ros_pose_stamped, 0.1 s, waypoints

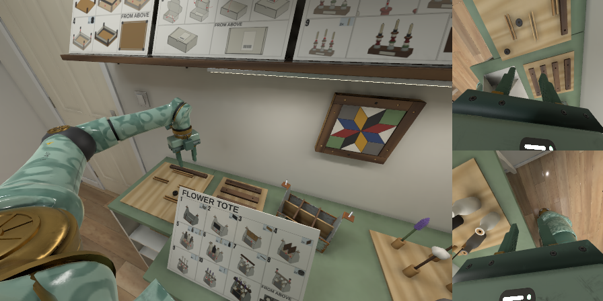R 287 -503 1007, 1 0 -100, -99 -10 -1, 40. L 451 477 1059, 0 0 -100, 96 -29 0, 50. Base. Head 35 34. Camera 118 51 1460, 68 48 -56, 57 -82 0
right_pose: {position: {x: 0.2870, y: -0.5029, z: 1.0074}, orientation: {x: -0.743, y: 0.670, z: -0.004, w: 0.001}}
right_gripper: {position: 0.0403}
left_pose: {position: {x: 0.4506, y: 0.4770, z: 1.0592}, orientation: {x: 0.803, y: 0.596, z: -0.001, w: 0.001}}
left_gripper: {position: 0.0497}
base: {forward: 0.0000, left: 0.0000, turn_left: 0.000}
head: {pan: 0.612, tilt: 0.594}

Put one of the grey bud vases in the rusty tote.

right_pose: {position: {x: 0.2869, y: -0.5026, z: 1.0075}, orientation: {x: -0.743, y: 0.670, z: -0.005, w: 0.001}}
left_pose: {position: {x: 0.4496, y: 0.4768, z: 1.0595}, orientation: {x: 0.803, y: 0.596, z: -0.001, w: 0.001}}
base: {forward: 0.0068, left: -0.0208, turn_left: 0.123}
head: {pan: 0.609, tilt: 0.594}
